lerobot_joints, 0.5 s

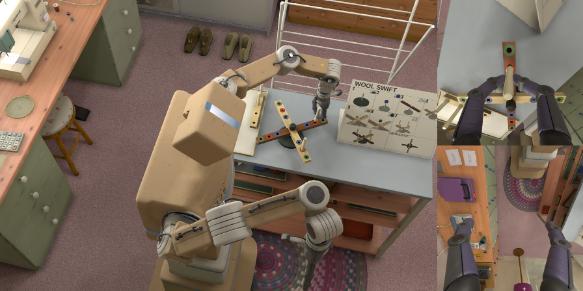R joints 155 5 -144 72 -85 71 36, 390 -242 555, 3 0 -100, 0 100 0, 126, tips 0 -74 146, 0 74 147. L joints 85 56 -112 51 -67 13 -148, 389 577 132, 0 1 -100, 55 -83 -1, 6, tips 0 10 145, 0 -12 146. Torso joints 613. Base. Camera 246 -703 1793, -12 52 -84, 97 23 0
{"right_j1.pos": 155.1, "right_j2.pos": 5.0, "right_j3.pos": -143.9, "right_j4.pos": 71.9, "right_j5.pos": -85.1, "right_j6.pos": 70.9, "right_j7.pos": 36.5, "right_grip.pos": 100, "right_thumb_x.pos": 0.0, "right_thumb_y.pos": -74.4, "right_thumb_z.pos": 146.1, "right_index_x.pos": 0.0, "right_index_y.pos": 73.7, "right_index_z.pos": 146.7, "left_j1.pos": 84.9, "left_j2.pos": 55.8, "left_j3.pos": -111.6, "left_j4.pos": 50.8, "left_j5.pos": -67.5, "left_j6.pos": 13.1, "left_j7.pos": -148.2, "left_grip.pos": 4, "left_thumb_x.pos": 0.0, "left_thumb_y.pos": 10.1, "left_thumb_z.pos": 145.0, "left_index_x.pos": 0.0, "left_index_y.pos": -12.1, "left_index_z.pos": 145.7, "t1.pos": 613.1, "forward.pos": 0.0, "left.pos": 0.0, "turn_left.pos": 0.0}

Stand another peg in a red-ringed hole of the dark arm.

{"right_j1.pos": 155.1, "right_j2.pos": 5.0, "right_j3.pos": -143.9, "right_j4.pos": 71.9, "right_j5.pos": -85.1, "right_j6.pos": 70.9, "right_j7.pos": 36.5, "right_grip.pos": 100, "right_thumb_x.pos": 0.0, "right_thumb_y.pos": -74.4, "right_thumb_z.pos": 146.1, "right_index_x.pos": 0.0, "right_index_y.pos": 73.6, "right_index_z.pos": 146.8, "left_j1.pos": 83.1, "left_j2.pos": 55.2, "left_j3.pos": -111.6, "left_j4.pos": 50.0, "left_j5.pos": -65.8, "left_j6.pos": 13.2, "left_j7.pos": -147.9, "left_grip.pos": 0, "left_thumb_x.pos": 0.0, "left_thumb_y.pos": -17.5, "left_thumb_z.pos": 128.0, "left_index_x.pos": 0.0, "left_index_y.pos": 29.1, "left_index_z.pos": 117.4, "t1.pos": 613.1, "forward.pos": 0.0, "left.pos": 0.0, "turn_left.pos": 0.0}
